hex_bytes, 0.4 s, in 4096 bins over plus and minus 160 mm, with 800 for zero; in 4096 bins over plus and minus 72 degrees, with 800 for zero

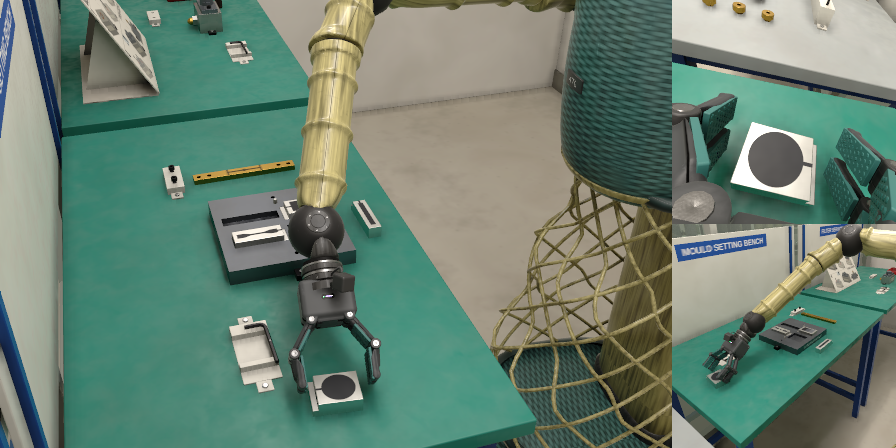R 3 808 800, 14 57 -81, -99 1 -17, 91. Camera 852, 0 56 83, 100 0 0

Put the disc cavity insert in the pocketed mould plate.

7FF8067FD800800800817
